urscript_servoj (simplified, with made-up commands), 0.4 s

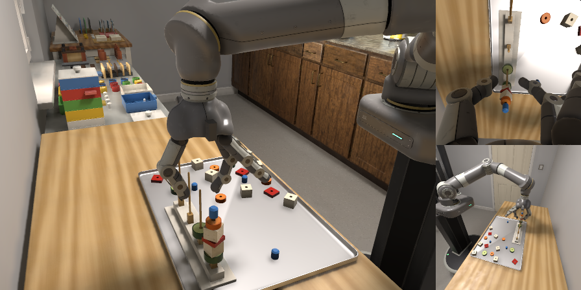R joints -59 64 -77 88 35 95 119, 649 156 162, 1 0 -100, -99 -15 -1, 42, tips 0 -34 176, 30 124 157, 0 32 178, -30 122 159. Torso joints 745. Base. Camera 754 709 519, -22 -87 -44, -97 24 1
servoj([-1.0227, 1.1196, -1.3506, 1.5329, 0.6083, 1.6599, 2.0774])
rq_move(184)
set_thumb([0.000, -0.034, 0.176])
set_index([0.030, 0.124, 0.157])
set_middle([0.000, 0.032, 0.178])
set_ring([-0.030, 0.122, 0.159])
set_torso([0.745])
set_base([0.000, 0.000, 0.0000])

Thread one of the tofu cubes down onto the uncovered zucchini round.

servoj([-0.9615, 1.0266, -1.3808, 1.6064, 0.5208, 1.6691, 1.9252])
rq_move(197)
set_thumb([0.000, -0.031, 0.176])
set_index([0.030, 0.123, 0.158])
set_middle([0.000, 0.027, 0.177])
set_ring([-0.030, 0.123, 0.158])
